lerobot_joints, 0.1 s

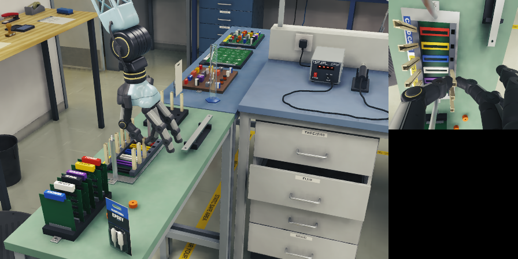R joints 20 37 -15 119 22 22 -11, 544 -317 830, 5 -5 -100, 75 -65 8, 0, tips 0 -11 174, 30 94 176, 0 12 177, -30 95 176. Torso joints 485. Camera 258 -1472 1470, 32 83 -46, 93 -36 0
{"j1.pos": 20.2, "j2.pos": 36.7, "j3.pos": -15.1, "j4.pos": 119.4, "j5.pos": 21.6, "j6.pos": 22.1, "j7.pos": -11.1, "grip.pos": 0, "thumb_x.pos": 0.0, "thumb_y.pos": -11.5, "thumb_z.pos": 173.5, "index_x.pos": 30.3, "index_y.pos": 94.2, "index_z.pos": 176.4, "middle_x.pos": 0.0, "middle_y.pos": 12.2, "middle_z.pos": 176.8, "ring_x.pos": -30.3, "ring_y.pos": 94.6, "ring_z.pos": 175.8, "t1.pos": 485.2}

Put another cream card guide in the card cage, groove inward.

{"j1.pos": 20.0, "j2.pos": 36.4, "j3.pos": -15.3, "j4.pos": 119.5, "j5.pos": 21.5, "j6.pos": 22.3, "j7.pos": -10.9, "grip.pos": 0, "thumb_x.pos": 0.0, "thumb_y.pos": 15.0, "thumb_z.pos": 158.9, "index_x.pos": 30.3, "index_y.pos": 95.0, "index_z.pos": 176.4, "middle_x.pos": 0.0, "middle_y.pos": -32.6, "middle_z.pos": 148.3, "ring_x.pos": -30.3, "ring_y.pos": 94.7, "ring_z.pos": 175.7, "t1.pos": 484.1}
